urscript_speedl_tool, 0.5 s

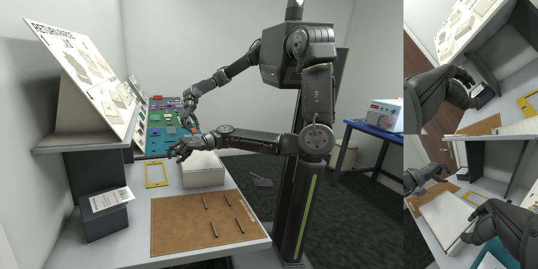R -31 327 942, 51 73 -45, -79 20 -58, 18, tips 13 18 104, 13 60 106, 5 37 63, -8 34 56, -18 33 50. L -88 338 658, -64 73 -24, 67 68 30, 28, tips 13 -19 104, 20 -60 105, 5 -60 105, -8 -34 55, -18 -33 50. Base. Camera 1326, 1 35 94, 100 -2 0

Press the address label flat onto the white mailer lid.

speedl(in_tool([-0.029, 0.001, -0.032, -0.07, 0.03, 0.25]), a=5) # right
rq_move(198) # right
set_thumb([0.000, 0.000, 0.000]) # right
set_index([0.000, 0.000, 0.000]) # right
set_middle([0.000, 0.000, 0.000]) # right
set_ring([0.000, 0.000, 0.000]) # right
set_little([0.000, 0.000, 0.000]) # right
speedl(in_tool([-0.048, -0.074, 0.173, -0.01, -0.17, -0.16]), a=5) # left
rq_move(162) # left
set_thumb([0.000, 0.000, 0.000]) # left
set_index([0.000, 0.000, 0.000]) # left
set_middle([0.000, 0.000, 0.000]) # left
set_ring([0.000, 0.000, 0.000]) # left
set_little([0.000, 0.000, 0.000]) # left
set_base([0.000, 0.000, 0.000])
